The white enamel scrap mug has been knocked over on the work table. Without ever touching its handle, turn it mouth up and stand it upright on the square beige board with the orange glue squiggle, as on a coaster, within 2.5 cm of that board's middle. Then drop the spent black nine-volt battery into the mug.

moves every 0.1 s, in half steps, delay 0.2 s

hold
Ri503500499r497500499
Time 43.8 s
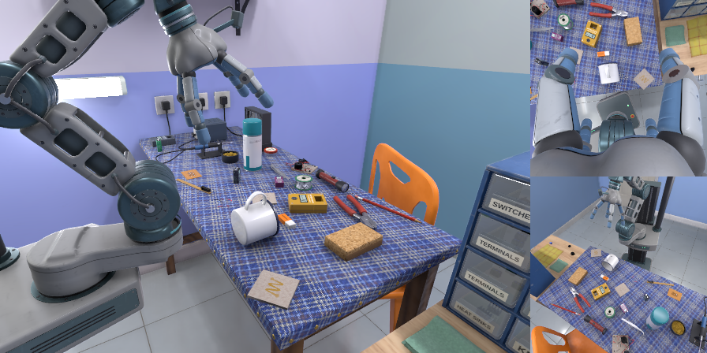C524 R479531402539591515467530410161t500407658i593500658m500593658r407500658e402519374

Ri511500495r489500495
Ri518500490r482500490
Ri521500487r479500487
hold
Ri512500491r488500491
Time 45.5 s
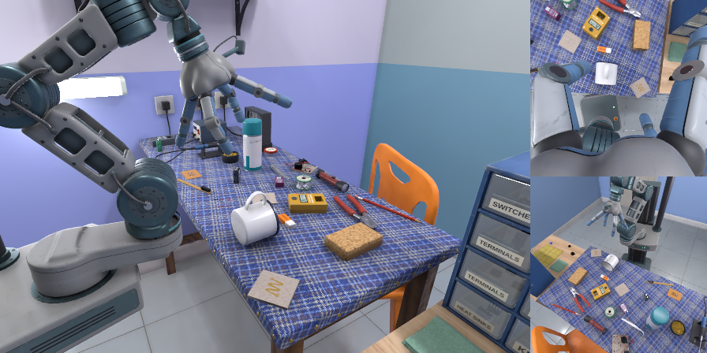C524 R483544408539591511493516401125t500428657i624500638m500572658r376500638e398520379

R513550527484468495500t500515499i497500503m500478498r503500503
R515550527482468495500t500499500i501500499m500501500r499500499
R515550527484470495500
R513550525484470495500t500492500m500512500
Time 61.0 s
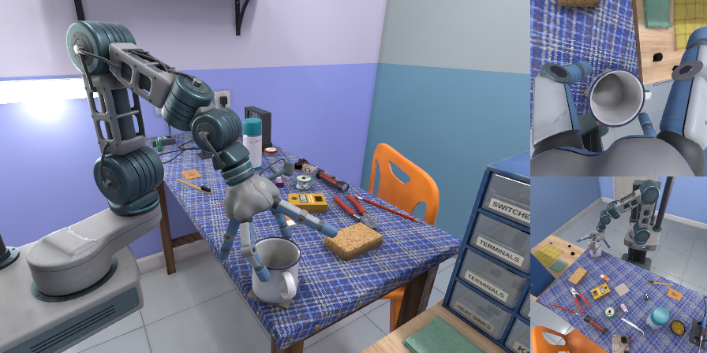C524 R504593375541589482464498407120t500431657i624500639m500570658r376500638e418504414

R480470585502474502500
R475492603504468502500
R473502607504466504500
R473504607504466504500
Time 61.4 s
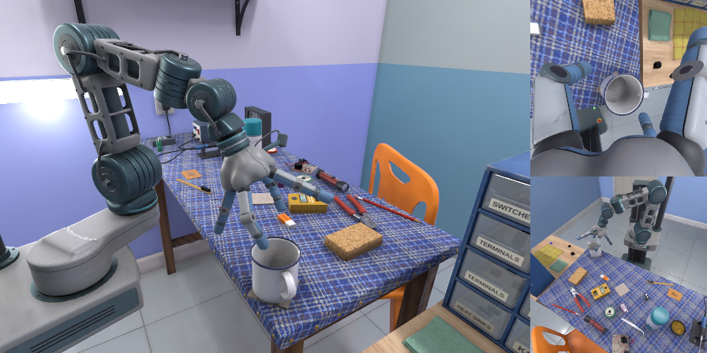C524 R502582385542590488475499403120t500431657i624500638m500570658r376500638e409505418

R473506607504466504500
R473504607506466502500
R475504607506466502500
R475506607504466504500
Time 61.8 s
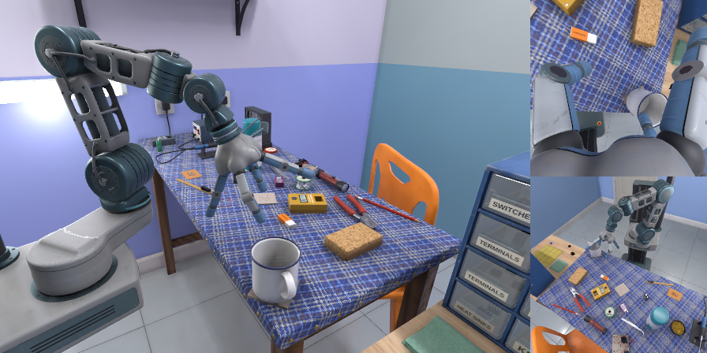C524 R496583408542591500499501400120t500431657i624500638m500570658r376500638e400505419

R475506607504466504500
R475504607506466502500
R475504607506468502500
R473504607504466502500e512494503
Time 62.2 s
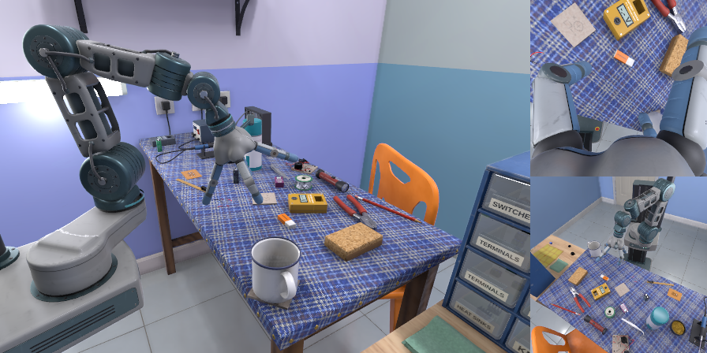C524 R490584431538592513524504403120t500431657i624500638m500570658r376500638e396505417

R473506607504466502500
R473504607506466504500
R475504607506466504500
R477506607506466502500
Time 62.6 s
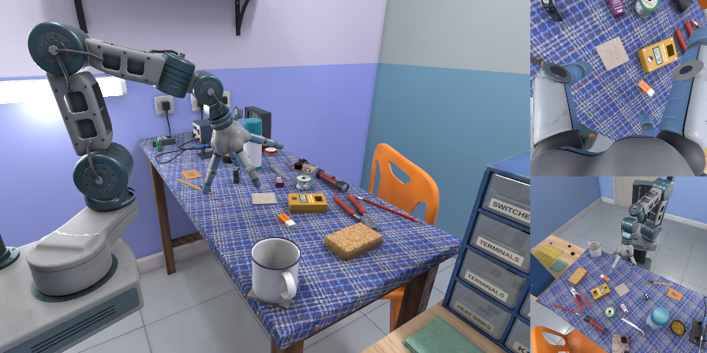C524 R485585455532592524546507412120t500431657i624500638m500570658r376500638e399504417

R473504607506466502500
R475504607506468502500
R477504603504468502500
R480504593504472502500
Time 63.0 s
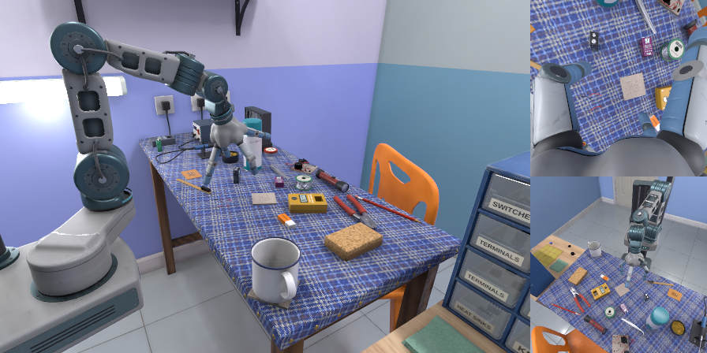C524 R479586478523591534566511426120t500431657i624500638m500570658r376500638e406504420

R484502577504476502500
R488502553504482502500
R494502534504488502500
R497500516
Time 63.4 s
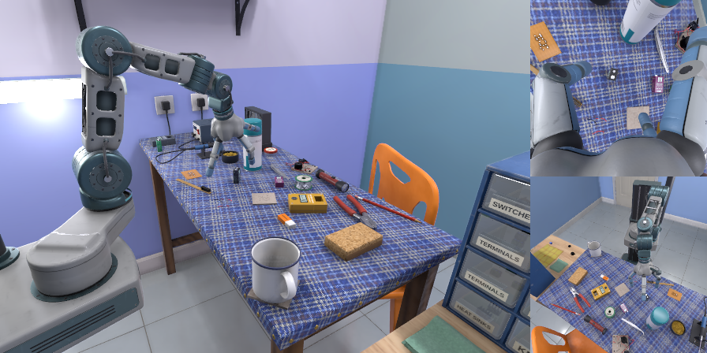C524 R474587498514591539580513442120t500431657i624500638m500570658r376500638e414505427

hold
R500498500
hold
hold
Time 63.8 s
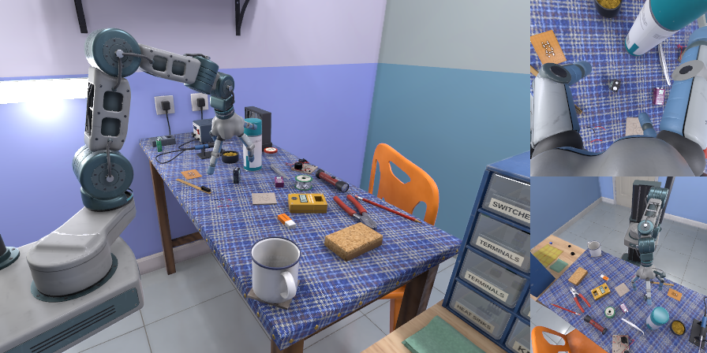C524 R473587503511590541583515446120t500431657i624500638m500570658r376500638e417506429

R502502500500506500500t500512500m500489500
R500504502500512502500
R500508504500520506500t500512500m500489500
R500508504500528508500t500512500m500489500
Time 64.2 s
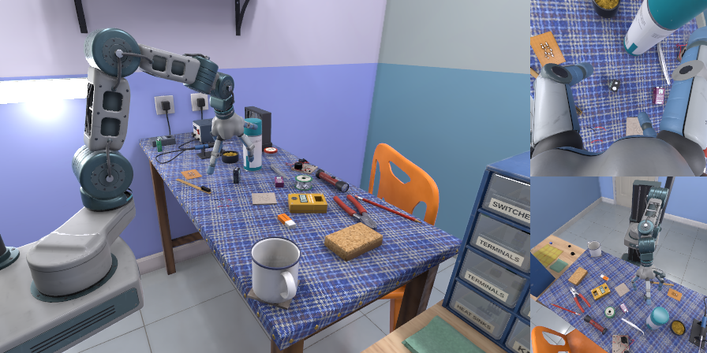C524 R473587503512590541581515444109t500437657i624500638m500565658r376500638e417506429

R500510504500532508500t500512500m500488500
R500510504500534508500t500512500m500488500
R502510506500536510500t500512500m500488500
R502510506500536510500t500505500m500487500
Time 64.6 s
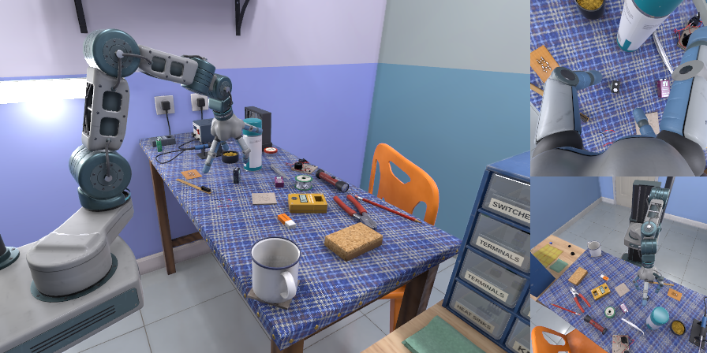C524 R473589503515591539567520429080t500452658i624500638m500551658r376500638e416506430

R500510506500534508500t500505500m500494500
R500510504498534508500t500503500m500494500
R502510504498536510500t500507498i499500501m500492497r501500501
R502510506500536510500t500501500i500500499m500498499r500500499
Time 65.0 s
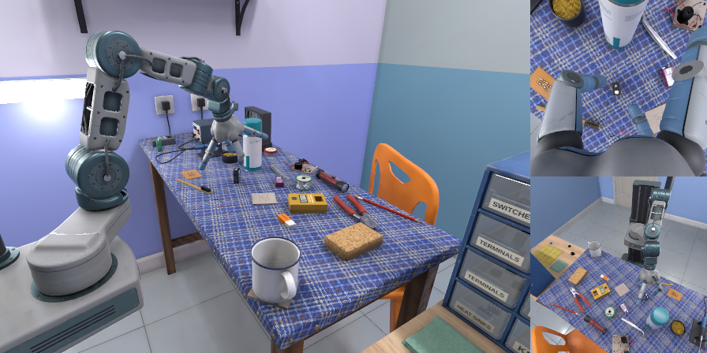C524 R474591505518592535545524414059t500461658i624500638m500539658r376500638e415507433

R500510506500534508500r500500499
R500510506500534508500i501500499m500502501r499500499
R502510506500534508500
R502512506500534510500
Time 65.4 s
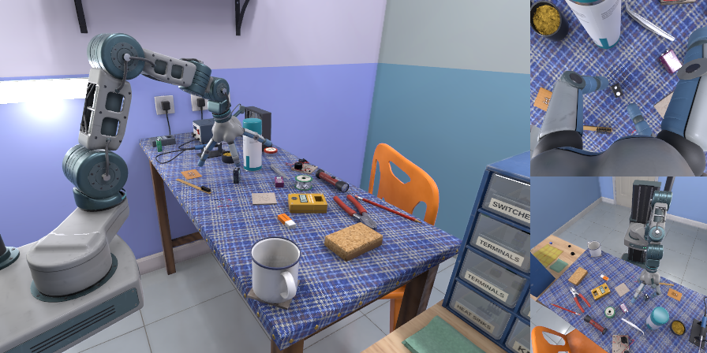C524 R474594506520593530519526405054t500464657i623500638m500536657r376500638e415508436

R502512504500534510500
R502514504500532508500
R500526504500526506500
R500540504500516504500
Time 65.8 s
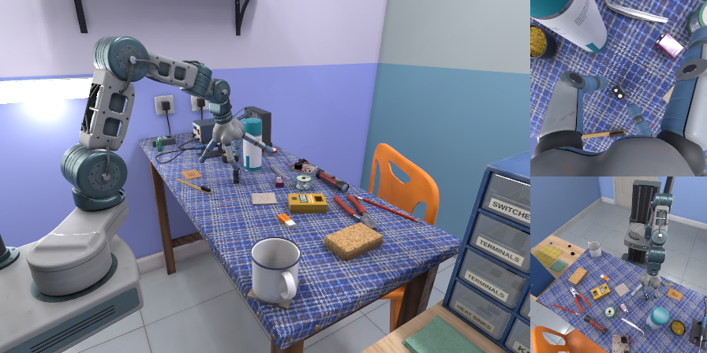C524 R475596506520595525493527404055t500463657i624500638m500537657r375500637e417510439

R500544502500508502500
R500538500
R500530498
R502524498
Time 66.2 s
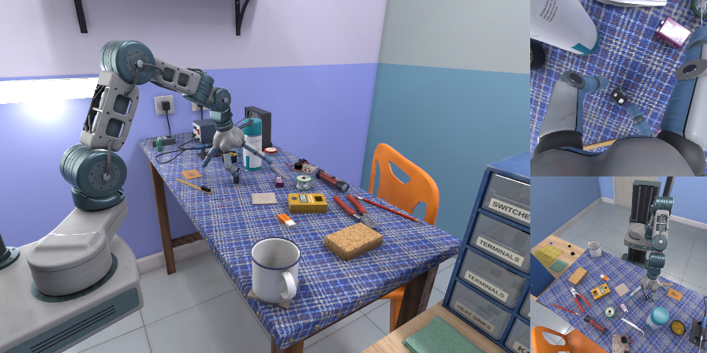C524 R475604507520595522482526405055t500463657i624500638m500537657r375500638e418512442

hold
R500504500
hold
hold
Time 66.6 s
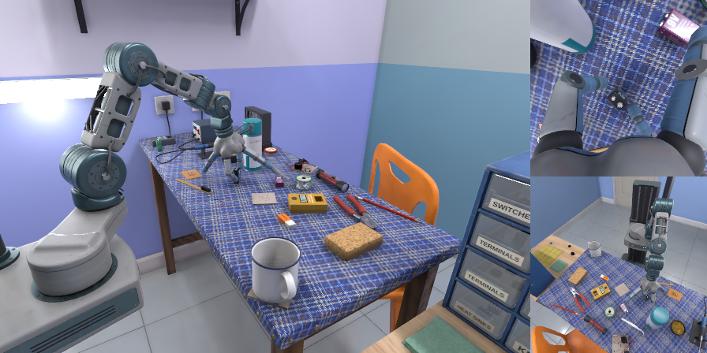C524 R475608507520595523482526405055t500463657i624500638m500537657r375500638e420513444

hold
Rt500505500m500495500
hold
Rt500505500m500495500
Rt500505500m500495500
Rt500505500m500495500
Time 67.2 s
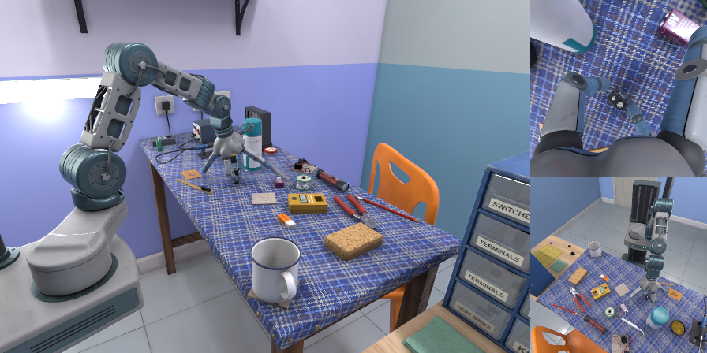C524 R475608507520595523482526405046t500468657i624500638m500533657r375500638e419513444

Rt500505500m500495500
Rt500505500m500495500
Rt500505500m500495500
Rt500505500m500495500
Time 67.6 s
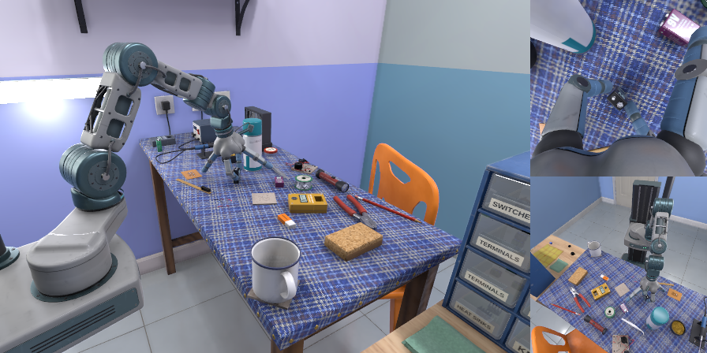C524 R475608507520595523482526405035t500474658i624500638m500527657r375500638e419513444

Rt500501500m500499500
Rt500503498i498500502m500495497r502500502
Rt500506496i493500506m500490495r507500506
Rt500508496m500487494
Ri493500506m500488495r507500506
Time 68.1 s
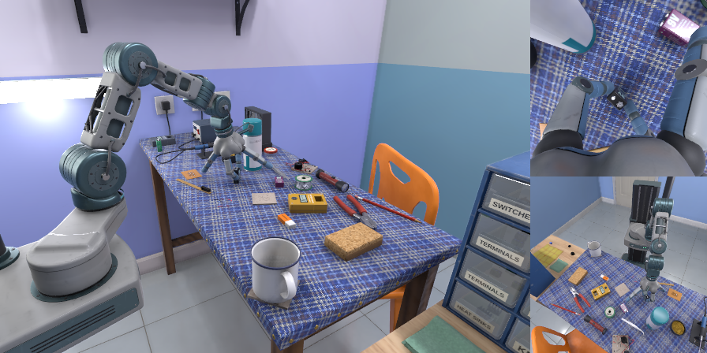C524 R475608507520595523482526405029t500477658i624500638m500525658r376500638e419513444

R500490500t500506498i493500505r507500505
R500472500i493500505r507500505
R502450494i493500505r507500505
R505432482498502500500i493500505r507500505
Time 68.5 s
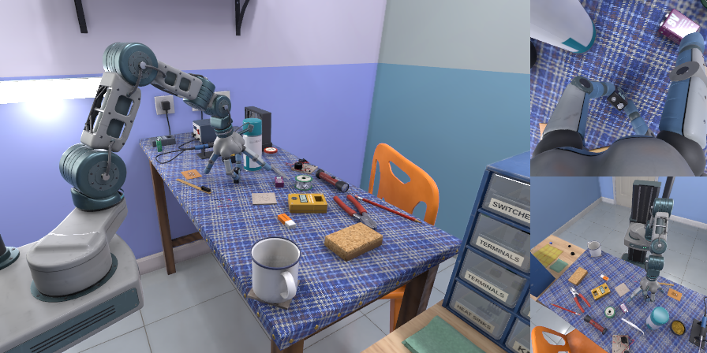C524 R475608507520595523482526405027t500478656i616500645m500524657r384500645e419513443

R510432459496504498500i493500505r507500505
R515444433494504498500i494500504r507500504
R518458413494506496500i497500501r504500502e472484457
R523470401492506496500i500500499e470486457
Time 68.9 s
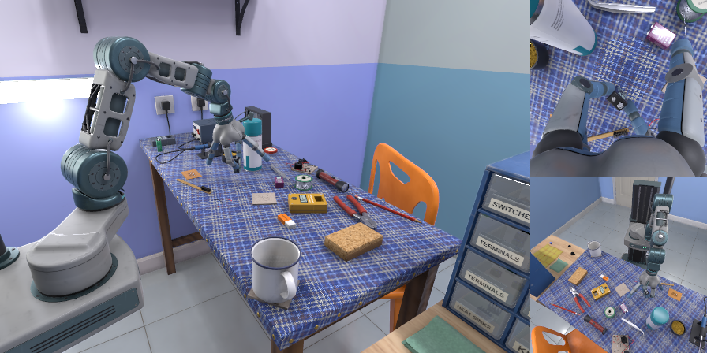C524 R476595503521595521481525405027t500478657i607500651m500524657r393500651e416509438

R521478397492506496500i499500500r503500501
R523480397492508496500i495500502r504500502
R523480397490508496500i493500503r504500502
R521480397490506498500i494500503r504500502
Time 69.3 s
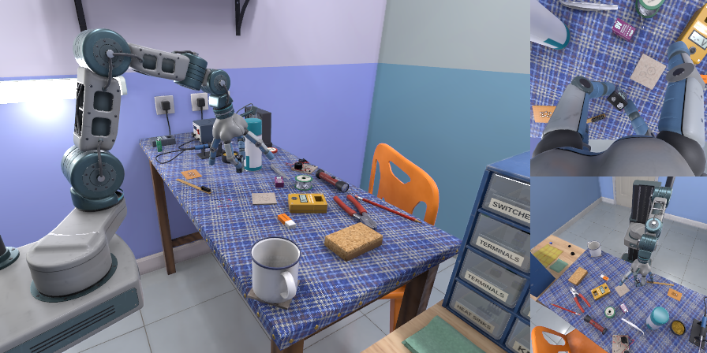C524 R480588483525596516478522405027t500478657i604500652m500524657r397500653e410506429

R523480397492506498500
R525480397492508496500
R523480399490508496500
R521480399490508496500
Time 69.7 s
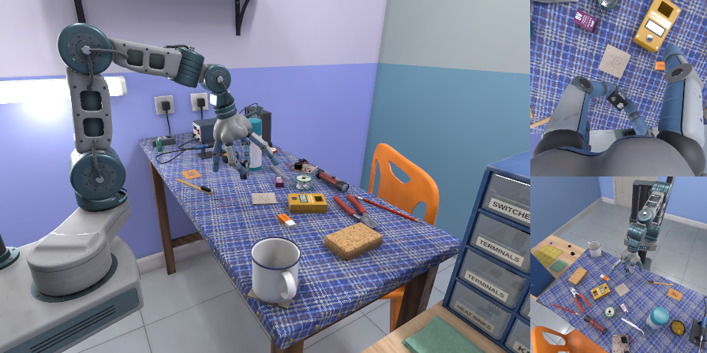C524 R485584461527596510474517405027t500478657i598500656m500524657r402500656e405504421

R523482397492508496500
R523484395492506496500
R523486397492506496500
R523488399492508496500
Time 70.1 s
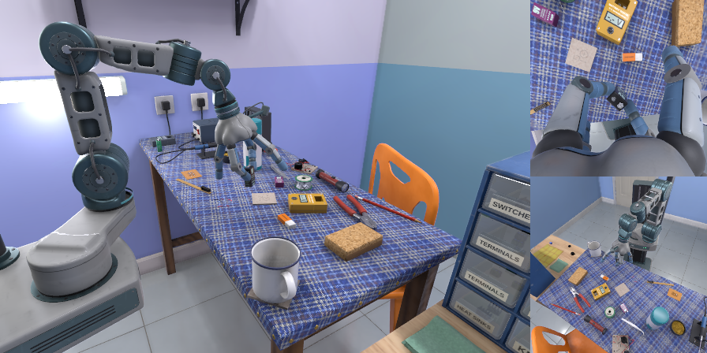C524 R489580439530595503469512406027t500478657i597500656m500524657r402500656e402504418

R523490399490508496500
R523492397490506496500
R523494397492506496500
R523496395492508496500
